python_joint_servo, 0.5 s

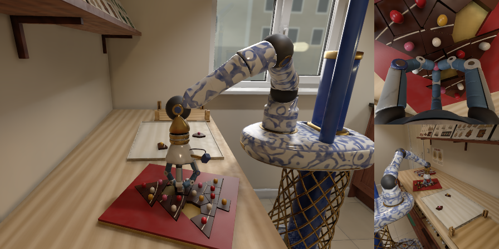R joints -60 58 -45 86 56 58 -26, 501 316 24, -4 14 -99, 92 38 1, 9, tips 0 -13 132, 10 5 132, -11 6 132. Torso joints 580. Base. Camera 525 908 435, -6 -95 -32, -100 6 2
arm.servo_j([-1.053, 1.017, -0.785, 1.506, 0.979, 1.012, -0.454])
arm.gripper.move(0.009)
arm.move_thumb(0.000, -0.013, 0.132)
arm.move_index(0.010, 0.005, 0.132)
arm.move_middle(-0.011, 0.006, 0.132)
torso.move(0.580)
base.move(0.000, 0.000, 0.000)

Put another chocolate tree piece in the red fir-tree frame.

arm.servo_j([-1.055, 1.016, -0.785, 1.509, 0.980, 1.011, -0.453])
arm.gripper.move(0.016)
arm.move_thumb(0.000, -0.017, 0.132)
arm.move_index(0.013, 0.007, 0.132)
arm.move_middle(-0.014, 0.007, 0.132)
